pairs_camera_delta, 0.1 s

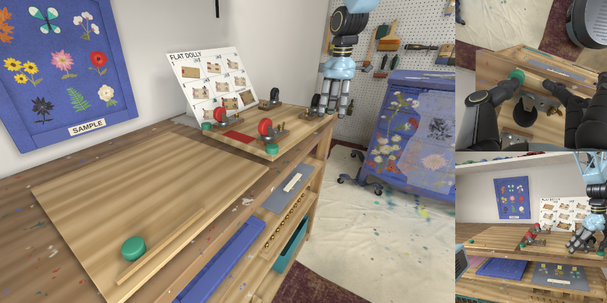R 394 -175 814, 5 86 51, -40 48 -78, 45, tips 0 -35 175, 30 124 157, 0 34 178, -30 121 160. Base. Camera 321, -4 -87 -48

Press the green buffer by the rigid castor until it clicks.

position x=+0 y=+14 z=+6 rotation rx=-1.2 ry=-0.2 rz=+0.4 grip=+2 thumb thumb_x=+0 thumb_y=-1 thumb_z=+1 index index_x=+0 index_y=+0 index_z=+0 middle middle_x=+0 middle_y=+0 middle_z=+0 ring ring_x=+0 ring_y=+4 ring_z=-4 | base forward=+0 left=+0 turn_left=+0.0
